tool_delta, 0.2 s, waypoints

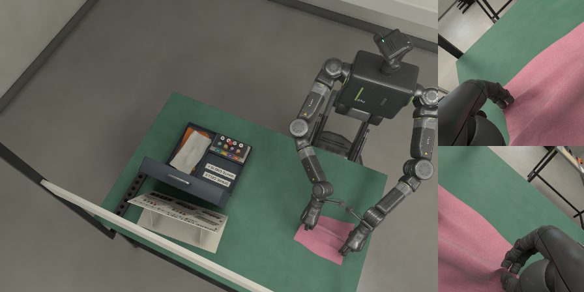R 419 1704 427, 0 100 -1, -42 -1 -91, 1, tips 16 41 122, 23 57 124, 6 57 123, -11 43 56, -22 42 51. L 592 1738 338, -2 100 0, 56 1 83, 81, tips 15 1 124, 24 -95 125, 7 -95 125, -10 -40 66, -22 -39 59. Base. Camera 2564, -1 90 45, 100 1 0

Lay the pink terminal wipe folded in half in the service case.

R500500500500500500499t500503499i500498499m500499499r501498501l501499501 L501499513500500500501t500501500i500500500m500499500r500499500l500500500 B500499500
